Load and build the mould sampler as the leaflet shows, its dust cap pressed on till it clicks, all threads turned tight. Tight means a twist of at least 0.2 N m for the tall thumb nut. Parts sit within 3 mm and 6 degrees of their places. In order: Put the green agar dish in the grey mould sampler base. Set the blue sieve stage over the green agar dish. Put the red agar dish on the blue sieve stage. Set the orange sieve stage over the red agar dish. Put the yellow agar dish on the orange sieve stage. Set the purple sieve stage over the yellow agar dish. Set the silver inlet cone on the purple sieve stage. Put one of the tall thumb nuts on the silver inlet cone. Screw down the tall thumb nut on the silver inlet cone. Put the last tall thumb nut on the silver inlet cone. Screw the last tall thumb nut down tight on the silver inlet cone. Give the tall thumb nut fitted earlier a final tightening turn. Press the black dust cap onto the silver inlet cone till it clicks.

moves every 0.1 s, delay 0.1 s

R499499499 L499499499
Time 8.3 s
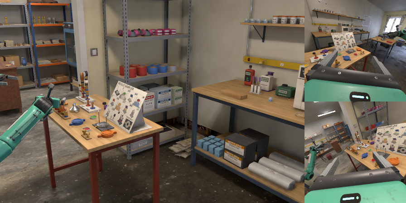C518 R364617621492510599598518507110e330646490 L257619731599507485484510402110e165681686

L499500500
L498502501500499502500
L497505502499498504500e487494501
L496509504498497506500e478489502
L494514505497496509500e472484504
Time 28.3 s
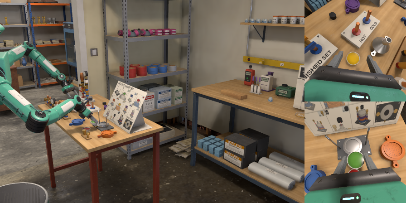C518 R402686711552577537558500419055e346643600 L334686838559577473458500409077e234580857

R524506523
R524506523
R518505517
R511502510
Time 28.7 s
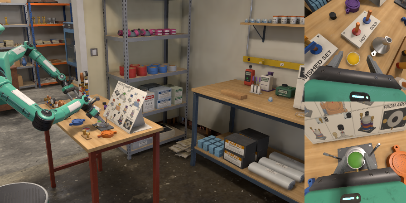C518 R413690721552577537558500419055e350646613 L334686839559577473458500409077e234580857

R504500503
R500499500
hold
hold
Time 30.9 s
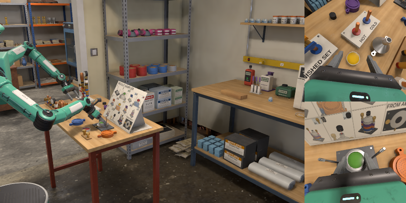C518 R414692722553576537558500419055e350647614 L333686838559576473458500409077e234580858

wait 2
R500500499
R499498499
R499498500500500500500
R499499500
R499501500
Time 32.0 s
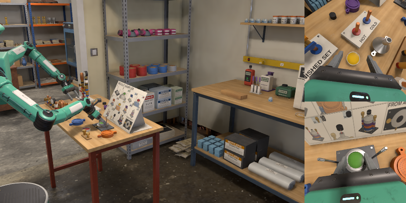C518 R414693722553576537558499419055e350648615 L334686838559577473458500409077e234580858

hold
hold
R500500499500500500509
hold
R499499499
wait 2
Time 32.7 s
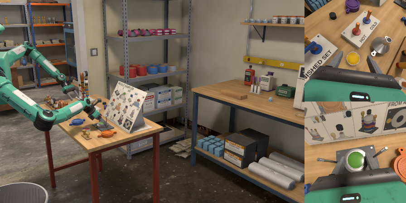C518 R414693722553577537558499419064e350648615 L334686838559577473458500409077e234580858

hold
R498497498
R496495497
R490491492499500502500e503493494
R483489488497499504505
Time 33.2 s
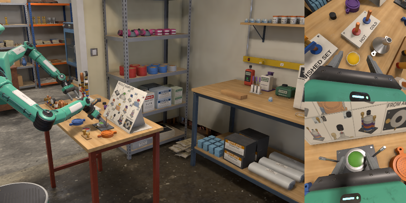C518 R412692721552577537558500419064e350646613 L334686838559577473458500409077e234580857

R474487485494499508500
R465489486492498511513
R460492496491498513500
R458497507490498513509
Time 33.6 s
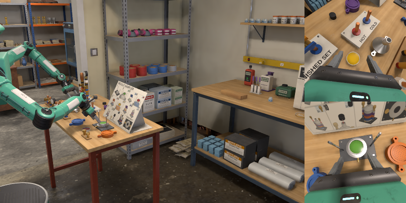C518 R401687716542585531560500420077e351643610 L334686838559577473458500409077e234580857

R456501519489498514500
R454502527488498515511
R452502531488498515500
R453502530488497515509
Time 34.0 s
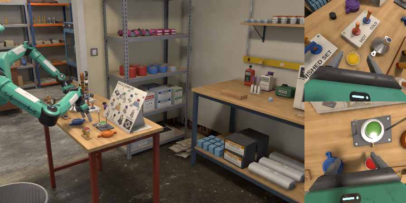C518 R382688725522596517562499422097e354643621 L334686838559577473459500409077e234580857

R456501527489497514500
R462500523491498512500
R472500516493499508500
R483500510496499505500
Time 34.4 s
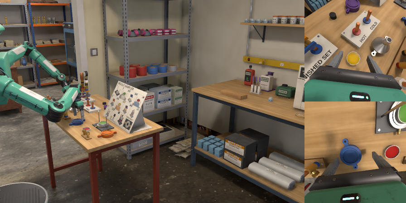C518 R364689737503600502565500424106e356645643 L334686839559576473458500409077e234580857

R492500504498500503500
hold
hold
hold
hold
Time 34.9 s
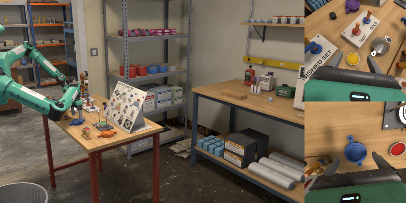C518 R362689738500600500565500424106e356645646 L334686838559577473458500409077e234580857

R499503499
R499508498501501500495
R499515498
R500519497
R499519498
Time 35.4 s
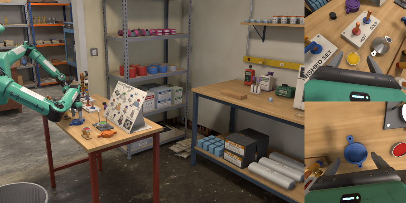C518 R362693738500600500564500423101e355647645 L334686838559576473458500409077e234580857

R499517499
R499512499
R500507499
hold
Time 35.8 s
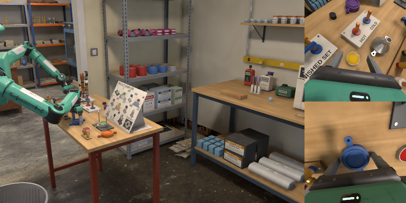C518 R362700738500600500564500423101e353650645 L334686838559577473458500409077e234580857

R499500499
R499499499500500500474
hold
hold
